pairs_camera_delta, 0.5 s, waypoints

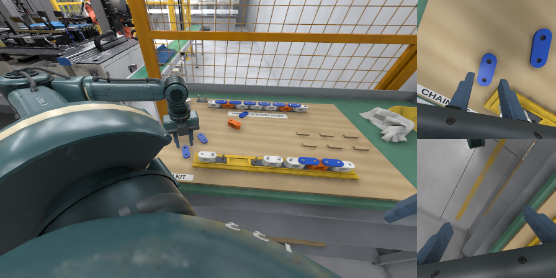R 366 167 230, 0 72 69, -64 -53 55, 110. L -89 16 550, 0 72 69, 97 -17 18, 38. Base. Head 50 44. Camera 458, 0 -72 -69

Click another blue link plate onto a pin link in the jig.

L: position x=-1 y=+28 z=+28
